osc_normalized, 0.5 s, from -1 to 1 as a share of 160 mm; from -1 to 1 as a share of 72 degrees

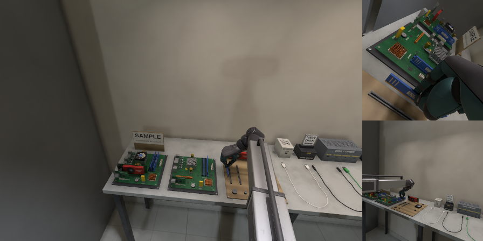R 751 -73 65, 0 0 -100, 10 100 0, 0, tips 15 42 120, 23 53 121, 6 53 122, -8 29 65, -17 31 57. Base. Camera 44 172 782, 85 1 -52, 2 -100 0

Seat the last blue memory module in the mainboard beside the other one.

[0.164, 0.590, 0.132, 0.000, 0.000, 0.000, 1.00, 0.000, 0.000, 0.000, 0.000, 0.000, 0.000, 0.000, 0.000, 0.000, 0.000, 0.000, 0.000, 0.000, 0.000, 0.000, 0.000, 0.000, 0.000]
